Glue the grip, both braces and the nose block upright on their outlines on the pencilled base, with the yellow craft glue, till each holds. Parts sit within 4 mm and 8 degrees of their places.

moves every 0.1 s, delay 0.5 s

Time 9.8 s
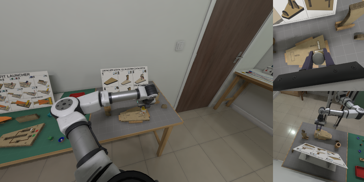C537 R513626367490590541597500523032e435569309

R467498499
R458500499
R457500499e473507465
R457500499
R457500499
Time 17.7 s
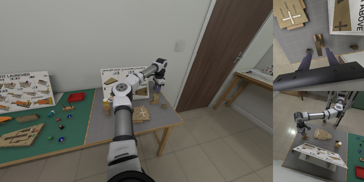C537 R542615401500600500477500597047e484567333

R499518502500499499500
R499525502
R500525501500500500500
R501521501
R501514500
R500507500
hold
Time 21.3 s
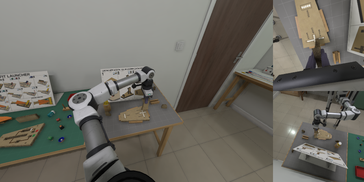C537 R516619372500600501477499597016e444569317

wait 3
R500507501
R499514501
R500514501
R500509501
R500504500
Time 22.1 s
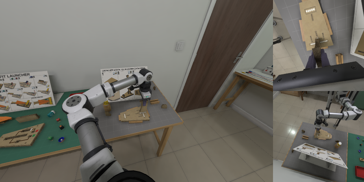C537 R513620369500600500477500597016e441570314

hold
hold
hold
hold
hold
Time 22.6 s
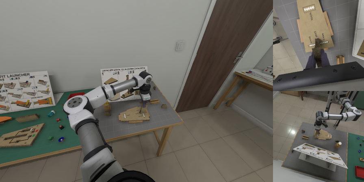C537 R513625369500600500477500597016e441572315

hold
R500501500
R500500500500499500528
hold
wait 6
R500491500
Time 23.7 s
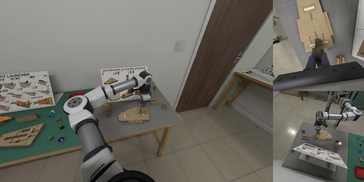C537 R513625369500600500476500597020e441572315

R499480500
R496468499500501501500
R490464499500502502484
R474475498499504506500
R457493497498506510500e489478484
R447509496497508512500e485480480
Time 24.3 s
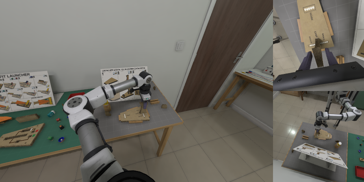C537 R513623369500600500476500597044e441571314

R443518496498508513500
R443522496498508514500
R443522497499508514500
R442520497499509514500
R443520497500509513500
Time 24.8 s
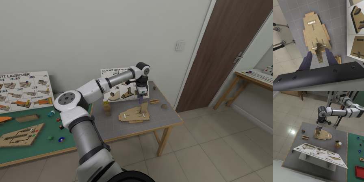C537 R503611368492600499482499598040e438561310

R446519497500508513500
R450518498501507512500
R457515498501506510500
R466512498501505508500
R477508499501504506500
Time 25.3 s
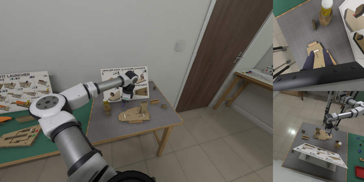C537 R472621366468595499498500600028e430559300

R486505500500502504500
R493502500500501502500
hold
hold
hold
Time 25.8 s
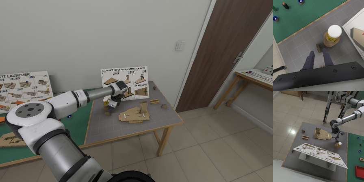C537 R447630365451587505510500599028e424558291

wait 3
R499509500500498500500
R498518501500496500500
R498525501500496500500
R499525501
R500521500500499500500
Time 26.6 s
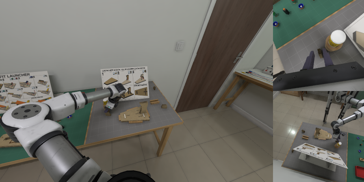C537 R443631365448585507513500599028e423558290

R500514500
R500506500
hold
hold
R500500500500500500472
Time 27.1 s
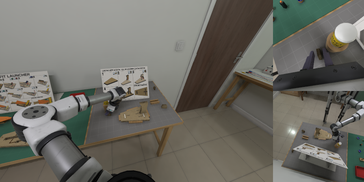C537 R443641365447585504508500600028e423563292

Re499505500
hold
hold
hold
hold
hold
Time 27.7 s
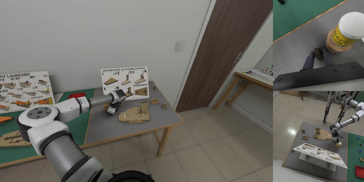C537 R443644365447585504507500600028e423565293

hold
R501491499500501500500
R504481498500503500500
R515479493500508500500
R528484488500515500500
R541489484500522500500
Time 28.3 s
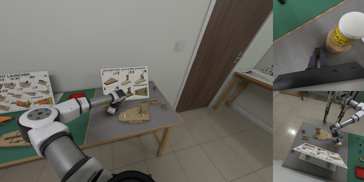C537 R443644365447585504507500600009e423566293

R550492481500526500500
R556492482500529500500
R558493486500530500500
R560493492499530500500e510496513
R562492499499530500500e513499519
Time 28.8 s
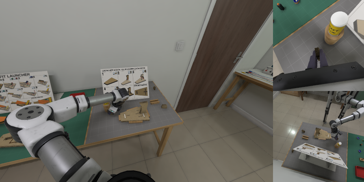C537 R451636361448585513524500597009e423560291

R562492506500530500500
R561493511500530500500
R555494513500527500500
R547496513500523499500
R534506510500516499500
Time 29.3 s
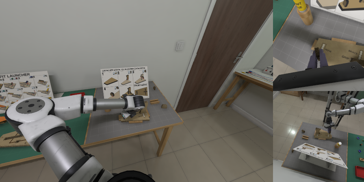C537 R481632354462585537570500571009e426555293

R521515508500510500500
R510518506500505500500
R503514503
R500507501
hold
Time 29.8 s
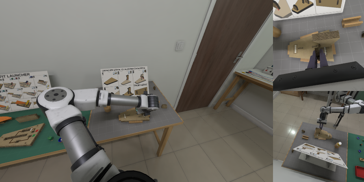C537 R510629360484585550595500530009e435554304

hold
hold
hold
hold
hold
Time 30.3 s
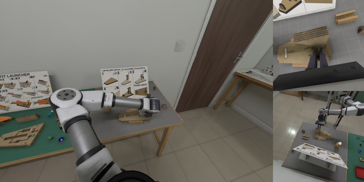C537 R514636362487585551597500524009e438558309

R498507503
R497513505
R498513504
R500509502
hold
R500503500
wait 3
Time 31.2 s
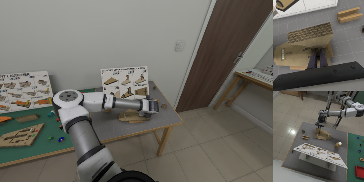C537 R513640363487585551597500524009e438561310

hold
hold
R501502500
R501501500501500500528
hold
R500501500
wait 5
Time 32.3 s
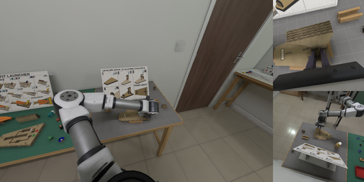C537 R513640363487585552597500524023e438561310

R501489497e497497497
R500477494499500499503
R493466489498500499500
R483462485496500500500
R465472481493500499500
R450485482490499497500
R443494496486498496500e468505454
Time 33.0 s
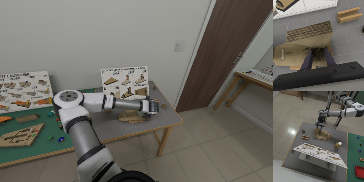C537 R513639363487584552597500524037e438561309

R448496514484499496500e481511474
R466498534485499496500
R484498548487499497500
R495498548490499498500
R498498540493499498500
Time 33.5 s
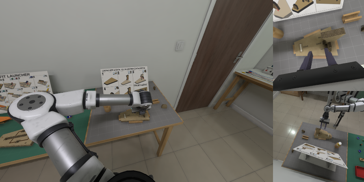C537 R500624355489590543597500524040e426552292

R499499528495499499500
R500499518497500500500
R501500509499500500500
R500500503
hold
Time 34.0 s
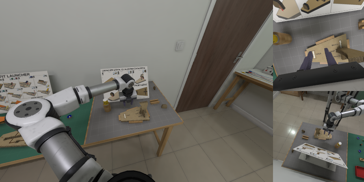C537 R484622372495598519596500527040e426557294

hold
hold
B501498500
B502494500
B504490500
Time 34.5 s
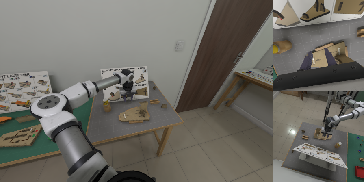C537 R484622381496599514596500527040e431559301

B506485500
B508481500
B510477500
B511474500
B512471500
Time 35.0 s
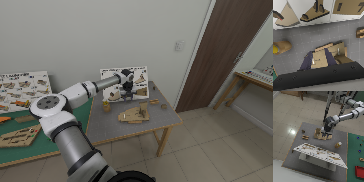C537 R484622381496599514596500527040e430559301

B514468501
B515465501
B516462500
B516460500
B517458500
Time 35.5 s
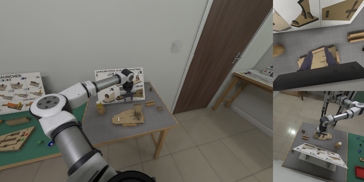C537 R484622381496599514596500527040e429559300

B518457500
B519456500
B519455501
B519455501
B519455500
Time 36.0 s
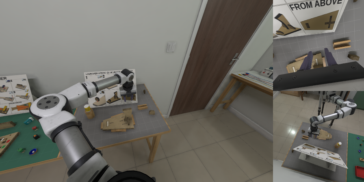C537 R484622381496599514596500527040e429559300

B518456500
B518457500
B517459500
B517460500
B516462500
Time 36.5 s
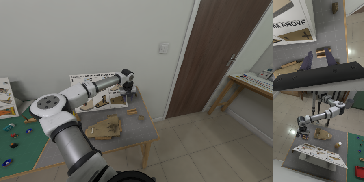C537 R484622381496599514596500527040e428559300

B515465501
B513468501
B512471500
B510475500
B509479500
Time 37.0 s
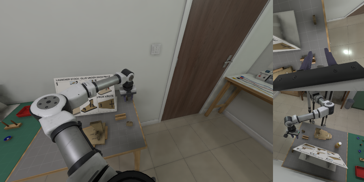C537 R484622381496599514596500527040e429559300

B508482500
B506486500
B504490500
hold
hold
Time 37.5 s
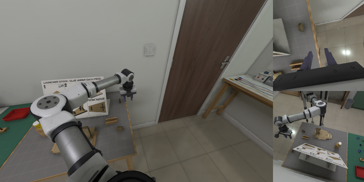C537 R484622381496599514596500527040e429559301

hold
R493503505497500499500
R484506511493500498500
R474511518489499497500
R466514524486499496500
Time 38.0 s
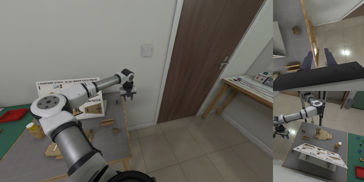C537 R484622381496599514596500527040e431559301

R461515527484499496500
R461515527484499495500
R467513523487499496500
R474511518490500497500
R482507512493500499500
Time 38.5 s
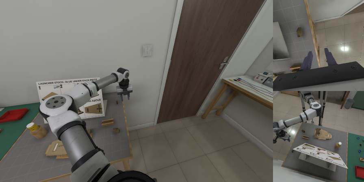C537 R476625387499600502596500528040e432562304

R488505508495500499500
hold
hold
hold
hold
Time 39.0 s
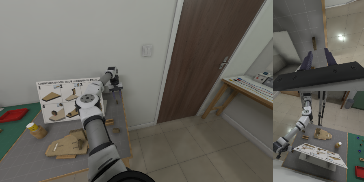C537 R458631399508597478596499529040e448572320

hold
hold
hold
R499508499500503500500
R498518497500505500500
R498525497500504500500
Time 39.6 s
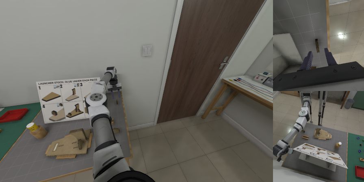C537 R456632400508597475596500529040e455575324

R499524499500503500500
R500520500
R500514500
R500507500
hold
hold
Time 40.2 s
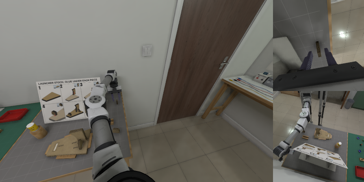C537 R456640399507597475597500524040e453578324

R500500500500500500460
hold
hold
hold
hold
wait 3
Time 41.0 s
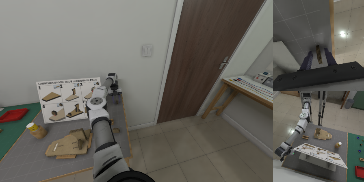C537 R456645399506597475597500523040e454581324

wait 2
R500489498
R502480494
R505479482
R509485467
R514490452500500500500
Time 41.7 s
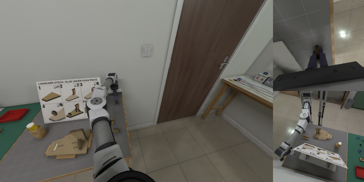C537 R456645399506597475597500523009e454581324

R517493443
R517494439
R514494438
R507494437
R497494438e472488452
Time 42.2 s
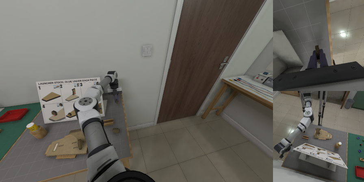C537 R458638392506597475597500523009e443575317

R481493442
R467493448499500500500
R455494458
R447494467
R442495473
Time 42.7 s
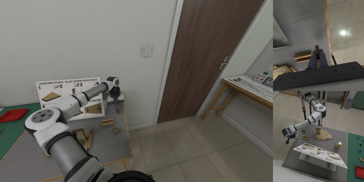C537 R465634360506597476597500523009e422570293

R441495476
R445495480
R451497482
R464507485
R476517489
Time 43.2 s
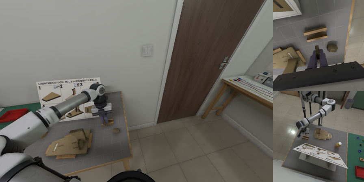C537 R447631335506597475597500523009e411565265

R488519494
R496514497
R501508498
hold
hold
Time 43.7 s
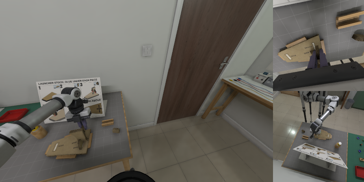C537 R420630324507597475597499523009e409566249

hold
hold
hold
hold
R500506496500499500500
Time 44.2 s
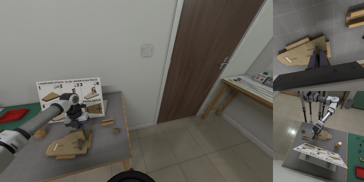C537 R418636322506597475597500523009e408569247

R501512492500498500500
R501513493
R500509497
R500505499
hold
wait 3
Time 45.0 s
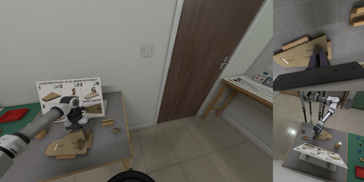C537 R418641320506597475597500524009e408571245

hold
hold
R500501500
R500500500500500500528
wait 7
R499490502
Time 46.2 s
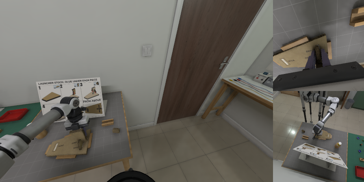C537 R418641320506597475597500524026e408571245

R500480505500499500510
R504469511501496500500
R510466518502491501500
R522476525504481502500e503485513
R535491530507472503500e503490514
R542501529508467505500
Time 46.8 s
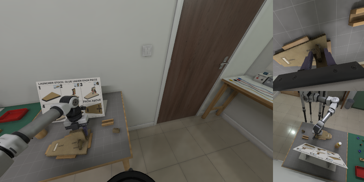C537 R418638321506597475597500525037e408570245

R545506524508465506500
R547508515508464506500
R547509506507465507500
R547508497505466508500
R545508491504468507500
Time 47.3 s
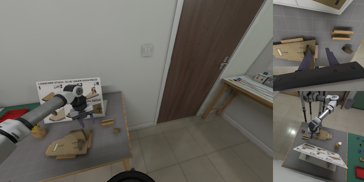C537 R429627333509598485584501554047e409563251

R538507489503473506500e506488515
R530505490502479505500e502503516
R521503493501485504500e501507514
R514502495500490502500
hold
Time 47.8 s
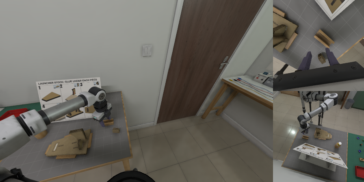C537 R453631337499600500535501594047e412556258

R502500499
hold
R500500500500500500500
hold
hold
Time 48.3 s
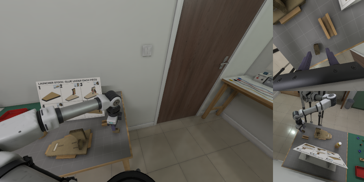C537 R466633333491600501505500600047e414554265

hold
R500509498
R499518496500501500500
R499524497
R499525498
R500521499
R500514500
R500506500
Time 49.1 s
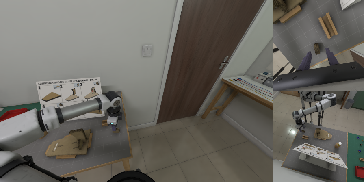C537 R466634332491600500505500600047e414555265

hold
R500500500
R500500500500500500460
R500500500500500500460
R500500500500500500460
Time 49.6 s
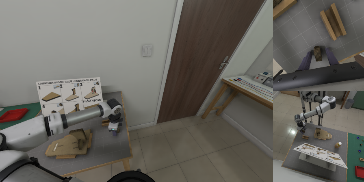C537 R466645331491600500506500600047e413560267

hold
R500500500500500500460
R500500500500500500470
hold
hold
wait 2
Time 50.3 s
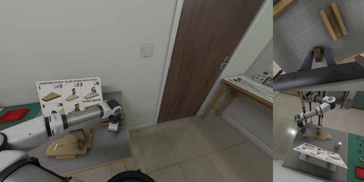C537 R466646331491600500506500600030e413560267

R500490500
R498479501500499500500
R487471505500494500500
R475470511500488500500
R462480519500480499500
R452493524500475500500
R447501525500473500500
